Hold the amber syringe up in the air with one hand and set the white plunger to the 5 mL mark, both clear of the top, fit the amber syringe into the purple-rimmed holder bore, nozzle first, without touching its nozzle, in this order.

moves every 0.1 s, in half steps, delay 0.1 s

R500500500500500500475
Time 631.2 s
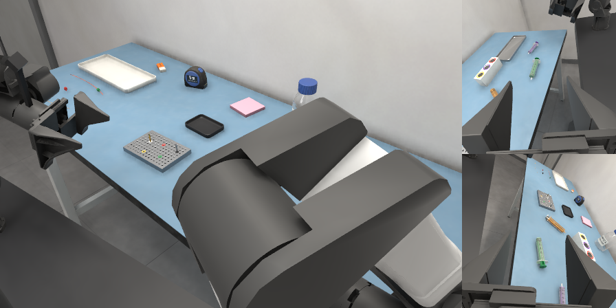C538 R508602335441530575567466566075 L442593385588535466461508408075

R503502504497496496500
R506504511497488492500
R514506522493480483500
R519510531490472477500
R523514541487468472500
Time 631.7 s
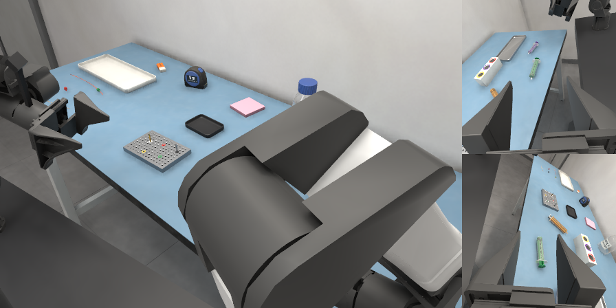C538 R509602337437535570560464572050 L442593385588535466461508408075

R524516549485466470500
R523516555485468468500
R523516563487470468500
R520518570486470466500
R519518576486472466500
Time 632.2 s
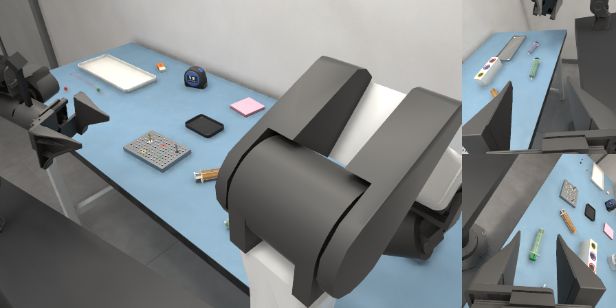C538 R513605347432555549532461587050 L442593385588535466461508408075

R516518583488472463500
R512520587488474462500
R507520592490476461500
R504522597489478459500
R497522602491480459500
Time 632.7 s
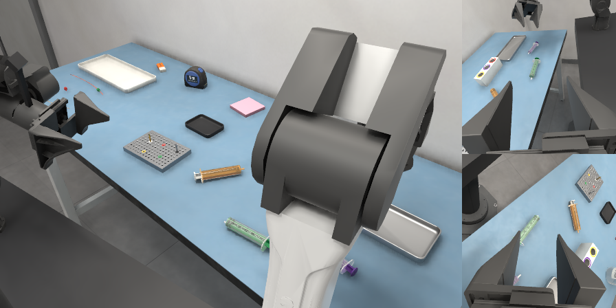C538 R515609364442575531504465593050 L442593385588535466461508408075

R491524607491480457500
R483526608493482457500
R478526609494484454500
R469528605494486454500
R462530600496488454500
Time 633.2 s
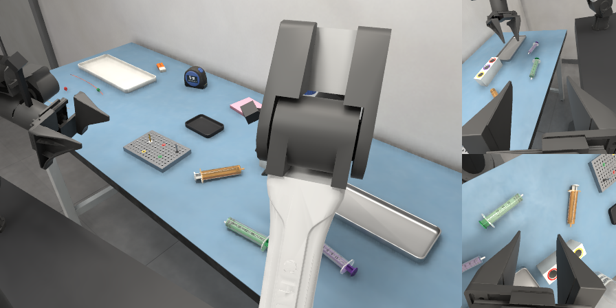C538 R513613386466592521480471594050 L442593385588535466461508408075

R455534595496490454500
R450536589498490454500
R447536582500492453500
R443538574500492453500
R442540564502492453500
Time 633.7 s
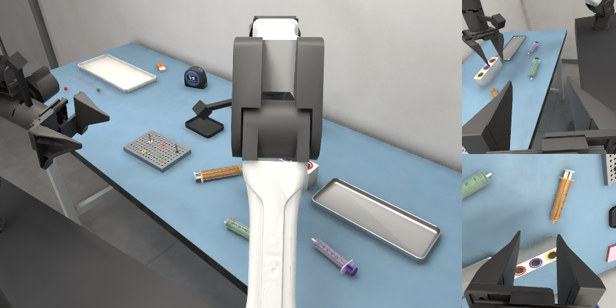C538 R503620407501598520464482591050 L442593385588535466461508408075

R440544556503492455500
R442546544503494455500
R445548535505494455500
R451550522505494455500
R458548513505494457500
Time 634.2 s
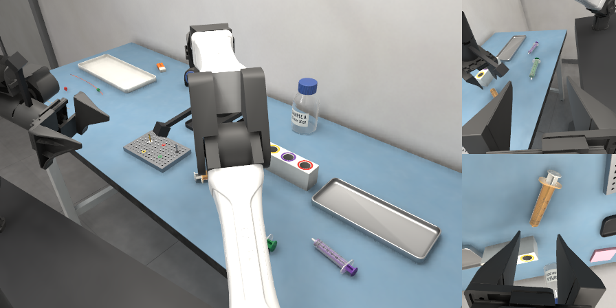C538 R492627417529593523455492589050 L442593385588535466461508408075

R470550505500494464500
R482550499497496470500
R489540496497498480500
R497526496498500488500
R501522496
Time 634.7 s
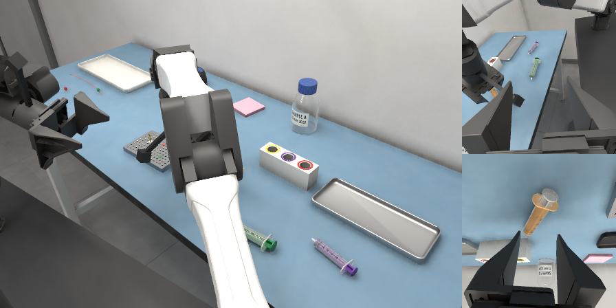C538 R488635418548584525451501587050 L442593385588535466461508408075

hold
R501524492
R501520494495500497500
hold
hold
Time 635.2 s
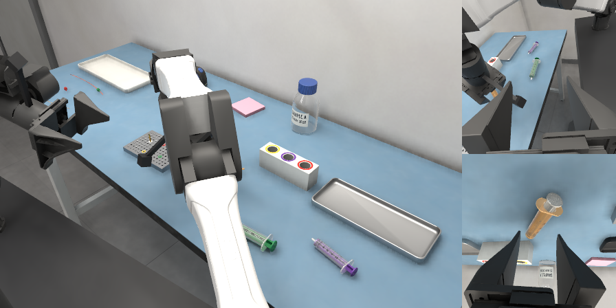C538 R488635417549584525451503587050 L442593385588535466461508408075

R504524499
R504536501496500499500
R505550505496500501500
R506558511496500503500
R508560513
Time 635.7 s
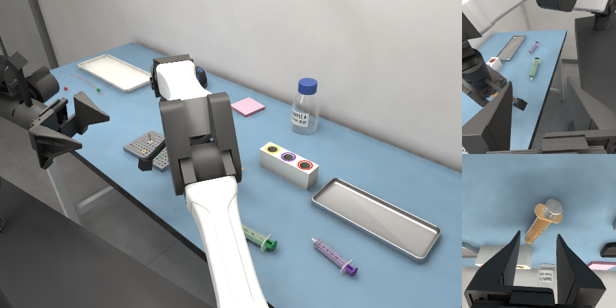C538 R488639418548584524451503587050 L442593385588535466461508408075

R510554513498500502500
R508540513
R506530509
hold
hold
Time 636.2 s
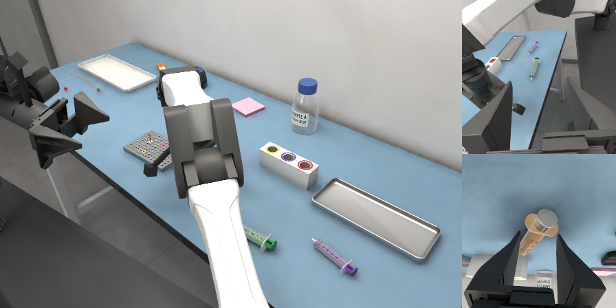C538 R489645421547584525451501587050 L442593385588535466461508408075

R503522495
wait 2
R507518493494500499500
R512518488493502495500
R514516488493502495500
R513514492
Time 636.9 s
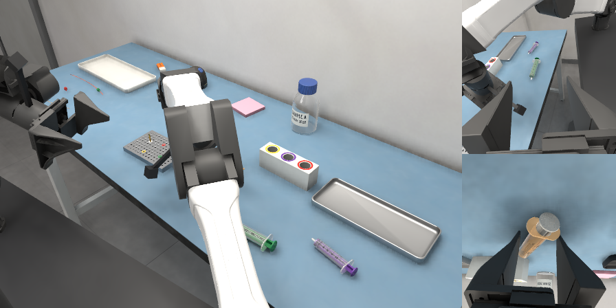C538 R489646420548584523452503588050 L442593385588535466461508408075

R511516494495502497500
hold
hold
hold
R508508497498502498494 L500500500500500500494
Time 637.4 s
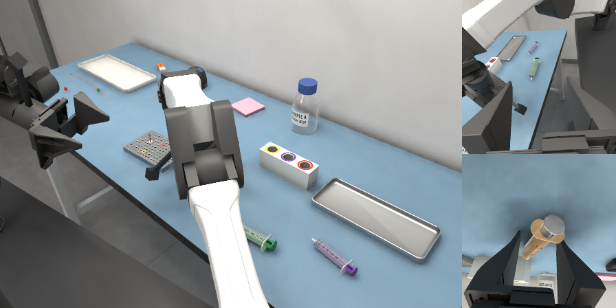C538 R490646419549584522452505588050 L442593385588535466461508408075

hold
R508510497498502498494 L500500502500500500494
hold
R508510499498502498494 L500500500500500500494
hold
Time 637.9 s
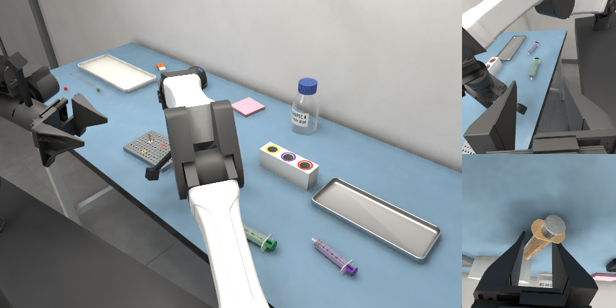C538 R490646419549584522452505588038 L442593385588535466461508408063

R508508499498502498494 L500500500500500500494
hold
R508510497498502498494 L500500502500500500495
hold
R508512497498502498494 L500500500
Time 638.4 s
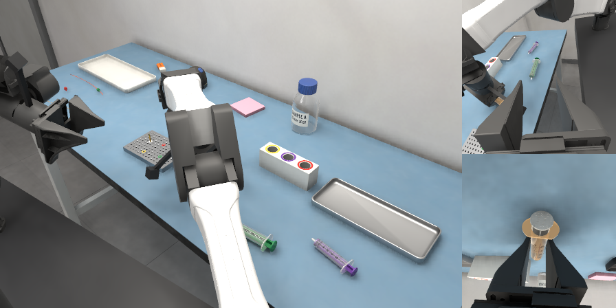C538 R490646419549584522452505588022 L442594385588535466461508408046

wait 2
R507498493 L500498500502500500500
R508478489 L500498502504500499500
R511448480 L503492508518506497500
R512412472498504502500 L509484515538514496500
R510392472502506510500 L512474526558522494500
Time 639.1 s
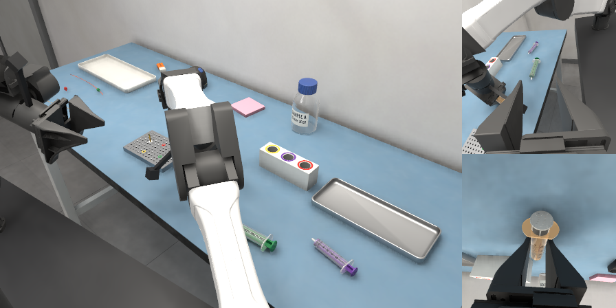C538 R491645417550584520452507588021 L442593385587535466461510409046

R508398476503508518500 L515470532574530492500
R509420480502512524500 L520472535582538493500
R509446482501514528500 L522474537586542492500
R510460486500518535500 L527476540586546492500
R509470490499520541500 L529480542586548492500
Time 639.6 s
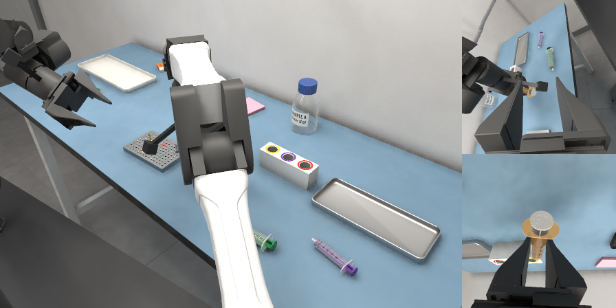C538 R492629413540590518457501590021 L445588392583546469446555436046

R510472496501522544500 L535484543584550492500
R510472498502522548500 L542486546584552492500
R512470500502524550500 L550486546580554491500
R513470504502524550500 L558488545578554491500
R515470504500526551500 L566492542575556490500
